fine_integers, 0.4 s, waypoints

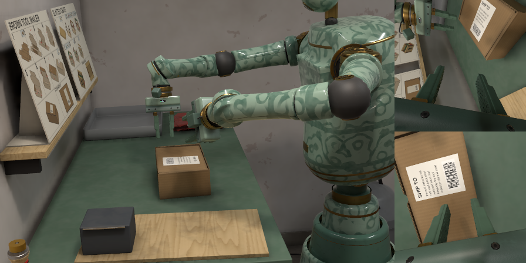R 600 -61 157, 0 24 -97, 100 4 1, 34. L 530 201 244, 46 -78 -43, -7 45 -89, 50. Base. Camera 570 1604 641, -4 -96 -28, -100 6 -5
60001,-6054,15685,-20547,-21327,-2600,3362,52980,20119,24356,-4257,23492,-14124,5016,0,0,0

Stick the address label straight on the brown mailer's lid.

61849,-14455,19735,-20546,-21325,-2593,4962,52969,20129,24342,-4261,23493,-14119,5016,18,25,1
